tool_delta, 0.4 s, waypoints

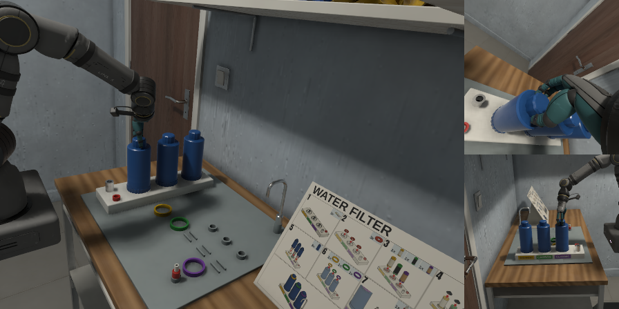R -255 390 942, 0 100 0, -26 0 97, 35, tips 5 15 104, 23 61 105, 5 65 106. Base. Camera 608, 5 39 92, 99 -12 0

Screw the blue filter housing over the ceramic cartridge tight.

R499500500500500501512t502491500i499507500m500507500 B500501500
